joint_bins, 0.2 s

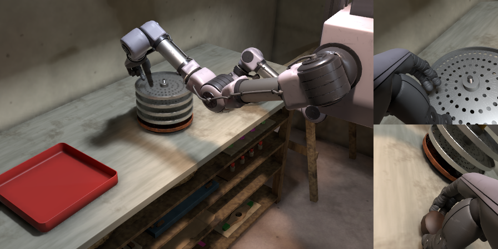R joints 17 1 102 27 -92 -41, 528 -194 28, 1 0 -100, 67 75 1, 34, tips 15 22 124, 23 70 125, 5 72 125, -12 43 55, -28 40 51. L joints 59 -10 59 22 -88 -15, 703 72 203, -14 -23 -96, -84 54 -1, 49, tips 15 -15 124, 23 -79 126, 5 -79 125, -11 -41 66, -27 -37 60. Torso joints 459. Base. Camera -219 1122 866, 50 -69 -52, -82 -58 -1

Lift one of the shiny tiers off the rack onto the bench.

127 128 129 128 128 128 51 128 128 128 128 128 128 128 128 128 128 128 128 128 128 128 130 117 116 126 136 125 129 128 128 128 128 128 128 128 128 128 128 129 128 128 128 128 128 128 128 128
